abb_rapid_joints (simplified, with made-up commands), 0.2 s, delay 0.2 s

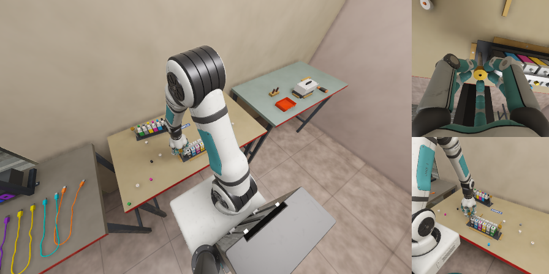R joints -7 24 129 -1 27 142, 456 50 105, 0 -1 -100, -69 -72 1, 33, tips 0 -23 145, 20 -4 144, 14 18 145, -17 23 147, -20 -14 144. Torso joints 785. Base. Camera 4 149 861, 49 -31 -82, -53 -85 0
MoveAbsJ [-7.3,24.0,128.8,-0.6,27.3,141.8], v10, fine, tool0;
g_MoveTo 33.3;
Set_thumb [0.0,-23.1,145.0];
Set_index [20.3,-4.2,144.5];
Set_middle [13.6,18.4,145.4];
Set_ring [-16.6,22.6,147.3];
Set_little [-19.6,-14.1,144.0];
Set_torso [785.3];
Set_base [0.0,0.0,0.0];

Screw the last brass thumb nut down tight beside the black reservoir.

MoveAbsJ [-7.3,24.0,128.7,-0.7,27.3,142.0], v10, fine, tool0;
g_MoveTo 53.9;
Set_thumb [0.0,-34.9,146.6];
Set_index [33.5,-10.6,146.0];
Set_middle [20.2,29.0,146.4];
Set_ring [-20.2,28.1,146.5];
Set_little [-34.6,-11.1,146.0];
Set_base [0.1,0.0,0.0];
